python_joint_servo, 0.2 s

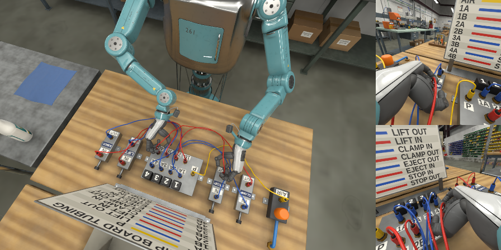R joints 72 12 -94 79 11 -66 151, 623 5 79, 50 54 -68, 72 -70 -2, 12, tips 17 28 106, 17 66 108, 7 44 74. L joints 31 33 -26 91 24 -47 81, 624 245 83, 43 -60 -68, -80 -59 2, 13, tips 18 -27 106, 17 -67 108, 7 -44 74. Torso joints 371. Base. Camera 788 177 806, -39 -14 -91, -33 94 0
right.servo_j([1.258, 0.217, -1.646, 1.386, 0.194, -1.154, 2.641])
right.gripper.move(0.012)
right.move_thumb(0.017, 0.028, 0.106)
right.move_index(0.017, 0.066, 0.108)
right.move_middle(0.007, 0.044, 0.074)
left.servo_j([0.546, 0.583, -0.451, 1.593, 0.425, -0.827, 1.413])
left.gripper.move(0.013)
left.move_thumb(0.018, -0.027, 0.106)
left.move_index(0.017, -0.067, 0.108)
left.move_middle(0.007, -0.044, 0.074)
torso.move(0.371)
base.move(0.000, 0.000, 0.000)

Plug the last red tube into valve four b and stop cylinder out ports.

right.servo_j([1.220, 0.201, -1.610, 1.392, 0.160, -1.181, 2.623])
right.move_thumb(0.017, 0.027, 0.106)
right.move_middle(0.006, 0.044, 0.074)
left.servo_j([0.522, 0.580, -0.447, 1.620, 0.406, -0.832, 1.431])
left.move_thumb(0.017, -0.027, 0.106)
left.move_index(0.018, -0.067, 0.107)
left.move_middle(0.007, -0.043, 0.074)
